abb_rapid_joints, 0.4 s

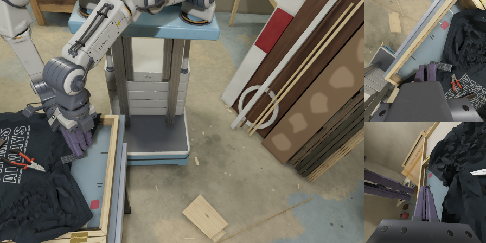R joints 23 66 119 128 73 57, 777 -200 70, 82 47 -34, -2 -57 -82, 0. L joints -36 68 46 0 64 83, 769 -171 105, 2 -2 -100, 73 -68 3, 8. Torso joints 809. Camera 1173 7 702, -63 13 -77, 9 99 10
T_ROB_R: MoveAbsJ [23.2,65.6,119.1,128.3,72.9,56.7], vmax, fine, tool0;
T_ROB_R: g_MoveTo 0.1;
T_ROB_L: MoveAbsJ [-35.9,67.8,46.3,0.5,64.4,82.6], vmax, fine, tool0;
T_ROB_L: g_MoveTo 7.6;
Set_torso [809.4];

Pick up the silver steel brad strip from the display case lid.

T_ROB_R: MoveAbsJ [23.8,65.6,118.1,127.0,72.2,27.8], vmax, fine, tool0;
T_ROB_R: g_MoveTo 0.0;
T_ROB_L: MoveAbsJ [-32.8,55.8,73.9,9.8,38.9,76.0], vmax, fine, tool0;
T_ROB_L: g_MoveTo 8.8;
